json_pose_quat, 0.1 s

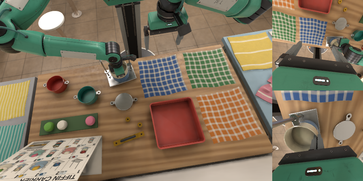R 442 -111 104, 0 0 -100, 98 19 0, 3. L 492 95 378, 0 0 -100, 0 -100 0, 110. Base. Camera 816 -29 763, -36 -1 -93, 14 99 -6
{"right": {"position": [0.442, -0.111, 0.104], "rotation": [0.000, -0.635, -0.772, -0.002], "gripper": 0.003}, "left": {"position": [0.492, 0.095, 0.378], "rotation": [0.001, -1.000, 0.000, 0.001], "gripper": 0.110}, "base": [0.000, 0.000, 0.000]}

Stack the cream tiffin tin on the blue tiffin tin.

{"right": {"position": [0.441, -0.111, 0.100], "rotation": [0.001, -0.635, -0.772, -0.001], "gripper": 0.000}, "left": {"rotation": [0.000, -1.000, 0.000, 0.001]}}
